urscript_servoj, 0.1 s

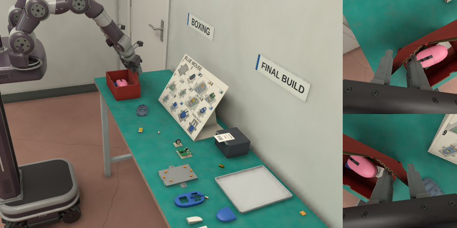R joints 4 30 39 73 62 24 84, 591 -147 981, 43 33 -84, 60 -80 0, 29. L joints 1 36 28 83 75 20 73, 589 120 978, 44 -33 -83, -60 -80 0, 28. Torso joints 782. Base. Camera 84 -1668 1698, 37 77 -52, 92 -40 6
servoj([0.0726, 0.5308, 0.6872, 1.2696, 1.0868, 0.4174, 1.4602]) # right
rq_move(176) # right
servoj([0.0089, 0.6236, 0.4846, 1.4537, 1.3162, 0.3477, 1.2766]) # left
rq_move(178) # left
set_torso([0.782])
set_base([0.000, 0.000, 0.0000])

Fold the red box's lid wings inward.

servoj([0.0496, 0.4926, 0.7250, 1.2903, 1.1362, 0.3825, 1.4494]) # right
rq_move(184) # right
servoj([-0.0148, 0.5786, 0.5341, 1.4664, 1.3861, 0.3177, 1.2468]) # left
rq_move(186) # left
set_base([0.000, 0.000, 0.0002])
